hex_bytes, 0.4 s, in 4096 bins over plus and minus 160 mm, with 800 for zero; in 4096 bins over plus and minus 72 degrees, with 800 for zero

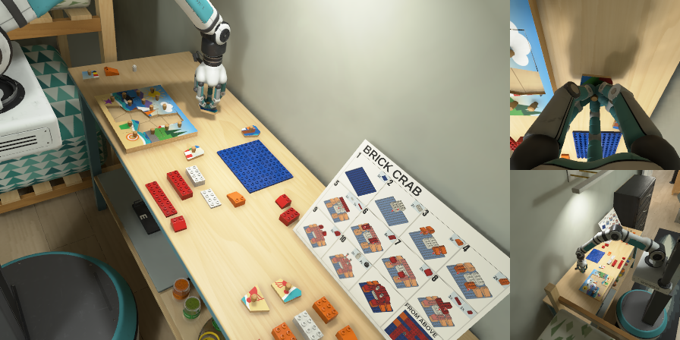R -37 738 1124, 0 100 0, 95 0 -32, 8, tips 0 -11 146, 10 -3 147, 6 9 147, -8 10 147, -13 -4 146. Base. Camera 792, 11 67 74, 99 -16 0

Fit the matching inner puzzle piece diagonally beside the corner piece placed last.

4FB6116177FF802A06FFF800800800800800800800800800800800800800800800800800800
